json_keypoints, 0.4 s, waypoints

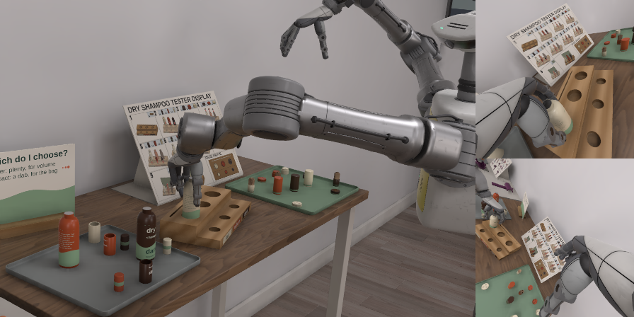R 500 -399 1276, 0 0 -100, 97 24 0, 104, tips 9 -10 133, 25 112 135, 6 113 135, -11 113 131. L 681 69 947, -13 -12 -99, -70 72 0, 58, tips 13 -14 134, 25 -88 135, 7 -87 135, -11 -43 71. Base. Camera 213 1503 1497, 23 -93 -28, -96 -26 7
{"right": {"points": [499.7, -398.9, 1395.8, 439.6, -414.1, 1275.9, 559.6, -383.8, 1275.8], "thumb": [8.8, -10.0, 133.1], "index": [24.9, 112.4, 134.9], "middle": [6.5, 112.8, 135.3], "ring": [-11.4, 113.2, 131.3]}, "left": {"points": [695.8, 82.7, 1065.0, 653.5, 96.4, 946.9, 707.8, 40.8, 946.6], "thumb": [12.5, -13.6, 133.9], "index": [25.3, -87.8, 135.4], "middle": [7.0, -87.4, 135.3], "ring": [-11.2, -43.2, 71.0]}, "base": [0.0, 0.0, 0.000]}

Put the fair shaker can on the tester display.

{"right": {"points": [499.9, -398.8, 1395.8, 439.8, -413.9, 1275.9, 559.8, -383.7, 1275.8], "thumb": [8.8, -9.9, 133.1], "index": [24.9, 112.2, 134.9], "middle": [6.5, 112.7, 135.4], "ring": [-11.4, 113.1, 131.4]}, "left": {"points": [681.6, 70.5, 1068.4, 645.9, 87.7, 948.6, 712.3, 47.1, 948.2], "thumb": [12.9, -14.4, 134.0], "index": [25.3, -88.0, 135.4], "middle": [7.0, -87.4, 135.2], "ring": [-11.2, -43.3, 70.7]}}
